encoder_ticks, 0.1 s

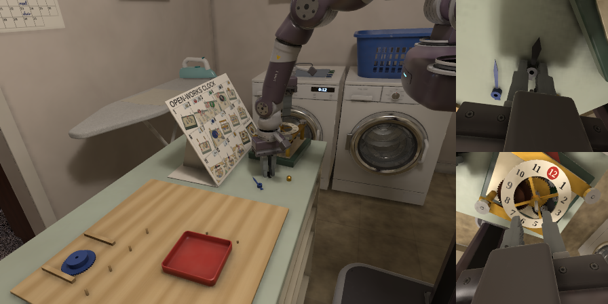R joints -16 47 20 84 0 29 -20, 482 -65 164, 0 0 -100, 59 -81 0, 29. L joints -10 67 28 67 0 18 -38, 476 115 14, 1 0 -100, -75 -66 0, 15. Torso joints 847. Base. Camera 207 851 478, 44 -78 -44, -89 -46 -6
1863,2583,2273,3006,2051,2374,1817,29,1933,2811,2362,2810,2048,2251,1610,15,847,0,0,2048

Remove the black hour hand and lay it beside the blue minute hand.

1867,2604,2270,2987,2051,2377,1813,29,1933,2815,2362,2807,2048,2251,1610,27,847,0,0,2048
